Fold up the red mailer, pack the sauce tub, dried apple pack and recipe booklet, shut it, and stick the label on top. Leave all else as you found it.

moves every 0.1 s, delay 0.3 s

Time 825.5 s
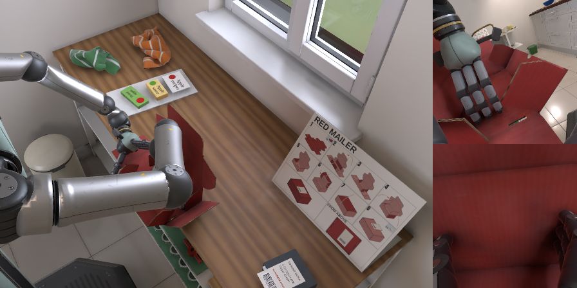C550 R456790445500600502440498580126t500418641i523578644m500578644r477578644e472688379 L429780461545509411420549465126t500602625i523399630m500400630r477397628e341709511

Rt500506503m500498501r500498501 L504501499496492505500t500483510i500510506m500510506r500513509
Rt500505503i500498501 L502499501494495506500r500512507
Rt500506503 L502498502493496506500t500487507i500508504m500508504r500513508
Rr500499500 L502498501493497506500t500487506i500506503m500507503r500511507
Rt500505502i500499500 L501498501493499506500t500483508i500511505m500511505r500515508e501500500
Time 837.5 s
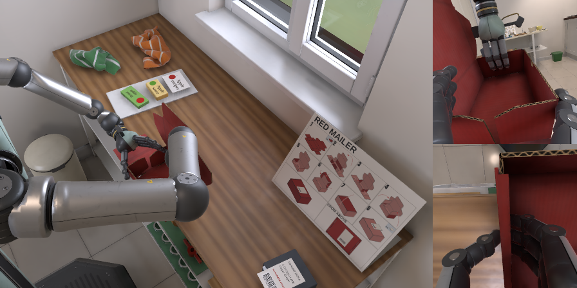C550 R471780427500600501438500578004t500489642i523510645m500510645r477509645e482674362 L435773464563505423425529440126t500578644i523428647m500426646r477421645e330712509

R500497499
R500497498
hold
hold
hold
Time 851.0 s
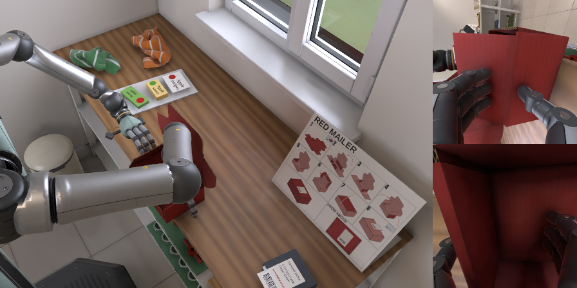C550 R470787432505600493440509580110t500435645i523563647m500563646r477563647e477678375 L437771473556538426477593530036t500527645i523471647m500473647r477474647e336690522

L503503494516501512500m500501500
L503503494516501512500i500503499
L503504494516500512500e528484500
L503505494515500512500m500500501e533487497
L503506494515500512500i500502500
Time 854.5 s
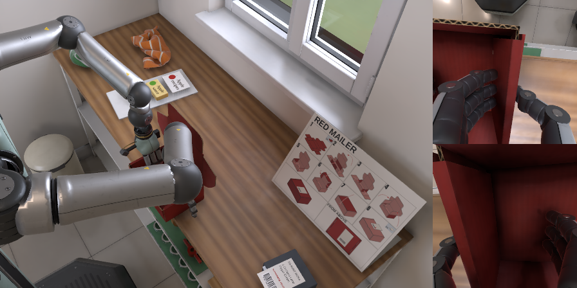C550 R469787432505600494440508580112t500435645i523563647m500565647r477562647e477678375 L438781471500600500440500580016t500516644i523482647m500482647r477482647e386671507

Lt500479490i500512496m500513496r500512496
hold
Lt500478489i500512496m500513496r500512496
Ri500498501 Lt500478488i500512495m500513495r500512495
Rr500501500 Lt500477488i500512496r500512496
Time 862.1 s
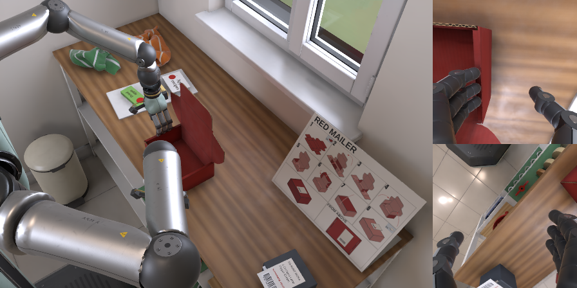C550 R467744389501600509517491598118t500432645i523567647m500567647r477567647e479649315 L443770507502600497444504583068t500544645i523458646m500458646r477458646e377663515

L469465491501486500500i500498499m500498499r500498499
L451469486500480499500i500501499m500501499r500502499
L443474484499476498500m500502499r500503499e449490522
L444478485498474498500e449492517
L444481484498473499500e449495514
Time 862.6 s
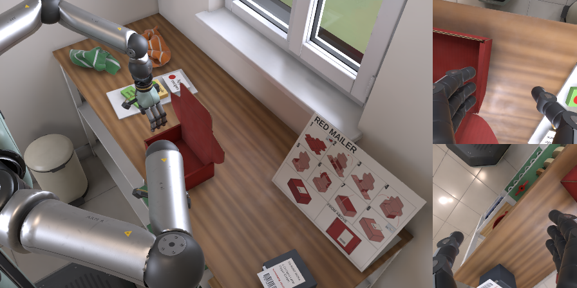C550 R467744389501600509517491598118t500432645i523567647m500567647r477567647e479649315 L431757504502600499428502570077t500547645i523453647m500452647r477452647e364657522

Re501501501 L445482484498474499500e450497509
L445480483498474498500e448495505
L453483485498478499500e458490502
L474491492499488500500e480492500
Le498496500
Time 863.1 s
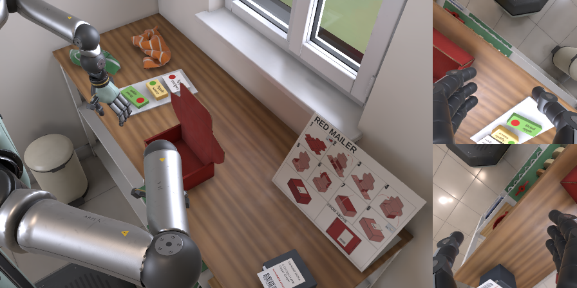C550 R467744389501600509517491598118t500432645i523567647m500567647r477567647e479649315 L401746495508600498404508527076t500548645i523453647m500453647r477454647e334653529

L501501499
hold
B501501498
B504507488
R498499499 B508516472
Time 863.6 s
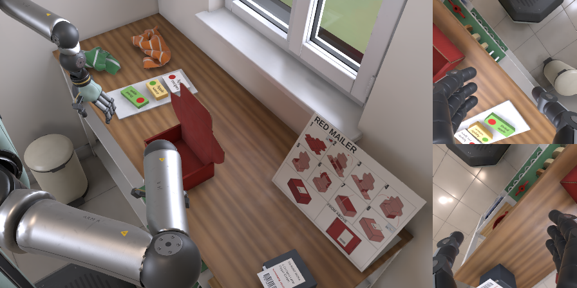C550 R467744390501600509517491598118t500432645i523567647m500567647r477567647e479649315 L395744493508600498402508516076t500548645i523453647m500453647r477454647e329651529

B513525456
B518531445
L499501503499500500500 B521535437
L500500501 B522538432
B522537432
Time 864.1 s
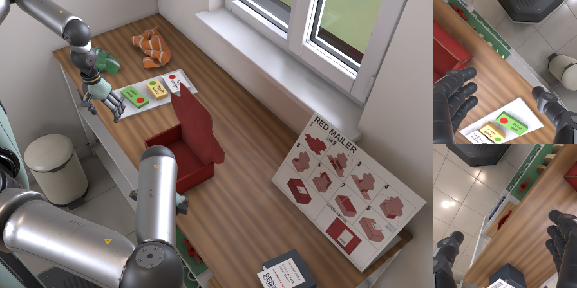C550 R466744386502600509529491595118t500432645i523567647m500567647r477567647e469649311 L407744497508600497405508529076t500548645i523453647m500453647r477454647e346651542

B520534438
B517529446
B512522459
B508514473
B503506489
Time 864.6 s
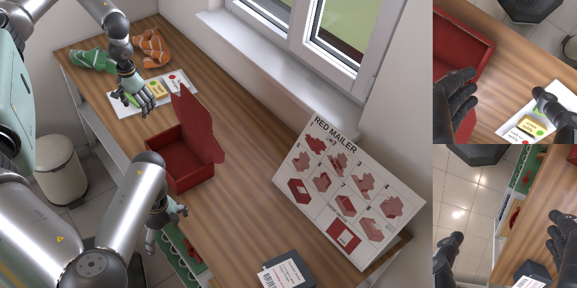C550 R462744381504600508551491586118t500432645i523567647m500567647r477567647e447649307 L432744503507600495414508551076t500548645i523453647m500453647r477454647e384651560

hold
hold
hold
hold
hold
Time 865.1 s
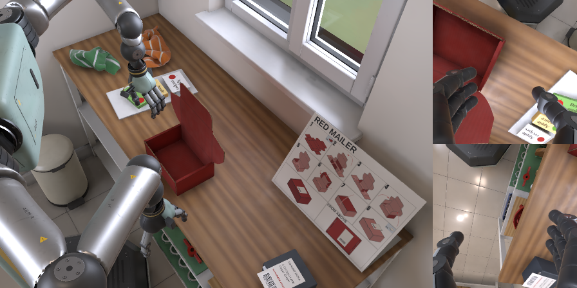C550 R461744379505600508555491583118t500432645i523567647m500567647r477567647e443649306 L437744503507600495417508555076t500548645i523453647m500453647r477454647e392651563

hold
hold
hold
hold
L491521512501504500500t500503500i500498500m500497500r500497500
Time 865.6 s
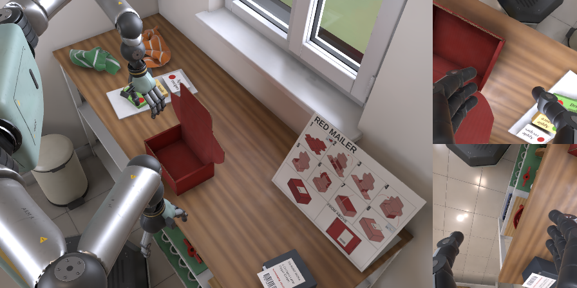C550 R462744379504600507555491583118t500432645i523567647m500567647r477567647e443649306 L437744503506600495417508555076t500548645i523453647m500453647r477454647e392651563

L485541526501508501500t500506500i500494500m500494500r500494500
L486539540501510501500t500510500i500491500m500491500r500491500
L491527551501510501500t500511500i500489500m500490500r500489500
L497515557502510501500t500513500i500489500m500489500r500489500
L500508560502510501500t500512500i500489500m500489500r500489500e475497506
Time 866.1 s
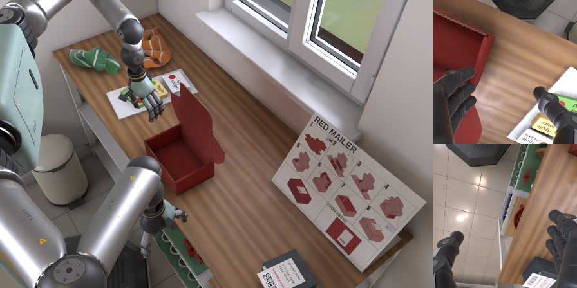C550 R462744379504600508555491583118t500432645i523567647m500567647r477567647e443649306 L433757513505600495423506563087t500553645i523448647m500448647r477448647e383657566

L502506561502510501500t500510500i500489499m500489499r500489499
L503505560502510501500t500512499i500489499m500489499r500489499
L502505560502510501500t500508500i500490499m500490499r500490499
L502506560502509500500i500494499
L501509556502509500500t500505499
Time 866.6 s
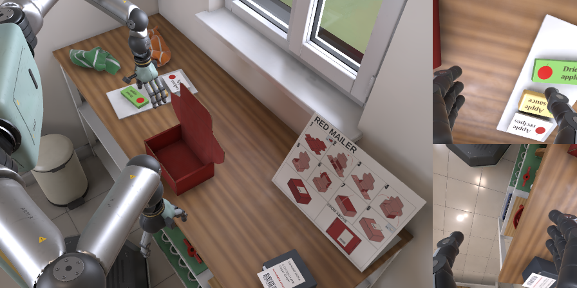C550 R461744379505600508555491583118t500432645i523567647m500567647r477567647e443649306 L433763546501600497436503576121t500569645i523430647m500431647r477430646e370658569

L501514550502508501500
L501523531501505501500e516503497
L501528510501502500500
L499518500
L498506498
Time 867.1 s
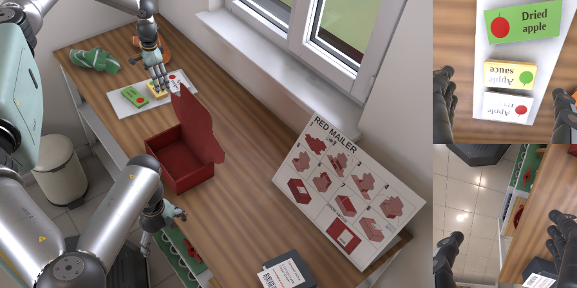C550 R461744379505600507555491583118t500432645i523567647m500567647r477567647e443649306 L434771574500600499447501585126t500577644i523425646m500424646r477424646e372659569

L499499498
hold
hold
hold
hold
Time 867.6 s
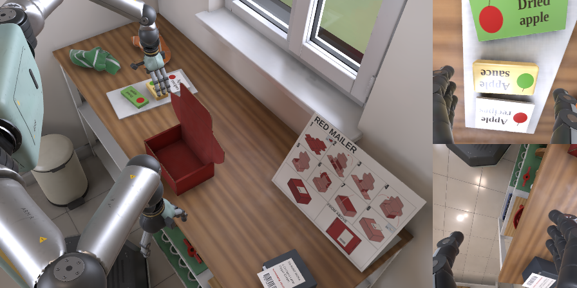C550 R461744379505600507555491583118t500432645i523567647m500567647r477567647e443649306 L434776574500600500448500585126t500578644i523425646m500424646r477424646e373661568

L500499498
hold
hold
hold
L500507499
L500515498
